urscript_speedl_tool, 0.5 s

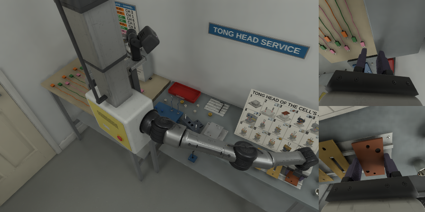R 606 1189 542, 0 100 0, 82 0 -58, 57. L -252 980 1368, 0 100 0, 87 0 49, 28. Base. Camera 1215, -6 74 67, 100 8 0

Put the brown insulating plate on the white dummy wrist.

speedl(in_tool([0.001, -0.019, -0.054, 0.00, 0.00, -0.01]), a=5) # right
rq_move(128) # right
speedl(in_tool([0.000, 0.000, 0.000, 0.00, 0.00, 0.00]), a=5) # left
rq_move(180) # left
set_base([0.000, 0.000, 0.000])
